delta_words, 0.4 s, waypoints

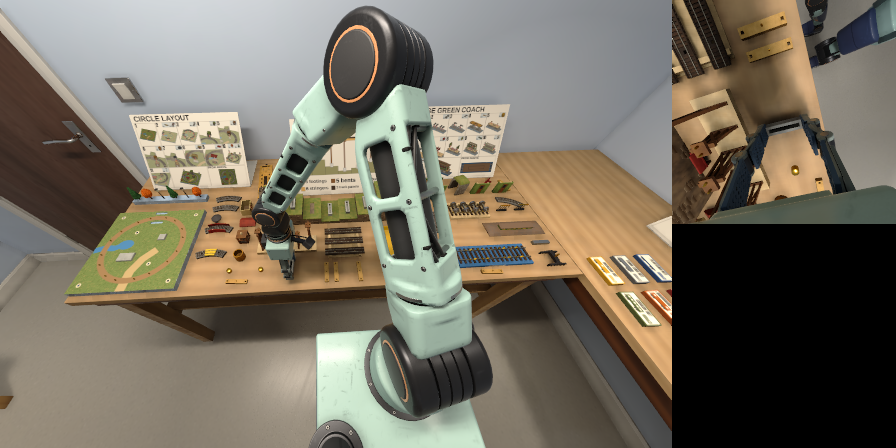R -149 661 339, 0 100 0, 3 0 -100, 57. Base. Camera 699, 0 79 61, 100 0 0

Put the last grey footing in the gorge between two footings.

R right 4 up 82 away 20 tipaway 0 close 5 B500500500
